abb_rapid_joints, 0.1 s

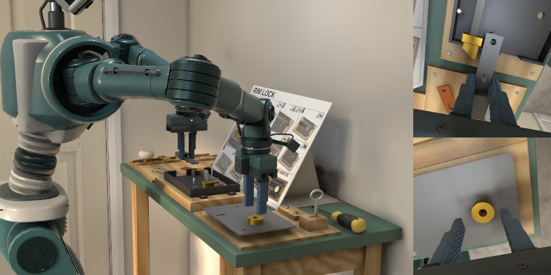R joints 102 70 -118 115 -93 73 -136, 394 -326 59, 1 1 -100, 1 -100 -1, 50. L joints 97 39 -109 111 -90 74 -16, 410 143 71, -1 0 -100, -100 -4 1, 19. Torso joints 432. Base. Camera -223 -1514 477, 38 90 -20, 92 -39 0
T_ROB_R: MoveAbsJ [101.8,69.8,-117.7,114.6,-93.1,72.6,-136.2], vmax, fine, tool0;
T_ROB_R: g_MoveTo 50.3;
T_ROB_L: MoveAbsJ [96.8,39.1,-109.4,111.5,-90.2,74.2,-16.4], vmax, fine, tool0;
T_ROB_L: g_MoveTo 19.5;
Set_torso [431.5];
Set_base [0.0,0.0,0.0];

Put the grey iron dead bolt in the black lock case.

T_ROB_R: MoveAbsJ [101.9,69.8,-117.7,114.6,-93.1,72.6,-136.2], vmax, fine, tool0;
T_ROB_L: MoveAbsJ [96.4,31.9,-108.9,112.1,-90.0,73.3,-9.7], vmax, fine, tool0;
T_ROB_L: g_MoveTo 9.9;
Set_base [-0.1,0.2,0.0];
